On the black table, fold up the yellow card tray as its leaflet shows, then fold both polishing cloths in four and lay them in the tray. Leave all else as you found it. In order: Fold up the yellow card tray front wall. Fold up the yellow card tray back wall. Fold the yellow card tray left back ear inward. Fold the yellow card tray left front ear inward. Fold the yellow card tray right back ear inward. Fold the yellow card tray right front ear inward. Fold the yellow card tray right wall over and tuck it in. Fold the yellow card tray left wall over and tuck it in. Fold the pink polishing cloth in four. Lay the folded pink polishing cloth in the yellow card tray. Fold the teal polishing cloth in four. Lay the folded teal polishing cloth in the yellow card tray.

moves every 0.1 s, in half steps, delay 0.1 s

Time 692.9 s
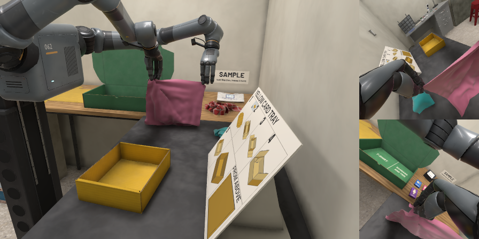C521 R469559520499600500518500598000t516537624i524550624m506552625r487547621e441479415 L529561509500600501519499598000t514459624i524448626m506450624r487453621e458522567

R493526461 L493526461
R491526460 L493526461
R491524460e491490479 L491524460
R491526462e489488483 L491524460
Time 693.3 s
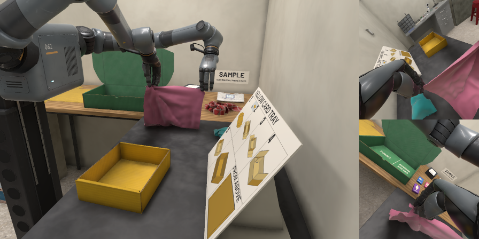C521 R468565511499600500518500598000t516537624i524550624m506552625r487547621e440478410 L528567500500600500519500598000t514459624i524448626m506450624r487453621e459525565

R493526463e492492482 L493524463
R493526463e494496481 L493526463
R493524463e493496480 L494526464
R493526463 L494526466
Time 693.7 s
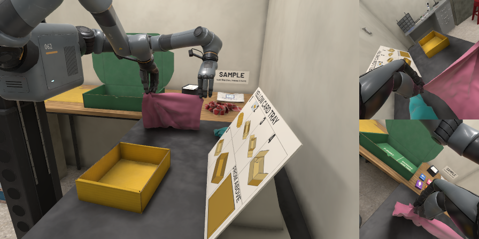C521 R466570503499600500518500598000t516537624i524550624m506552625r487547621e438476406 L526572492500600500519500598000t514459624i524448626m506450624r487453621e460527562

R494524466 L494524466
R493524467 L493524467
R493526467e500508478 L493524467
R493526467e504522465 L495524468
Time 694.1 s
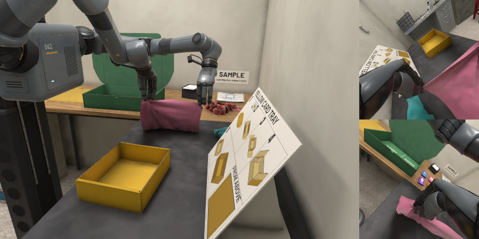C521 R465576496499600500518500598000t516537624i524550624m506552625r487547621e437477402 L525577485500600501519500598000t514459624i524448626m506450624r487453621e461530559

R493526467e503526463 L495524468
R495524468 L496524471
R493522472 L495520473
R493522474498500499500 L495520474
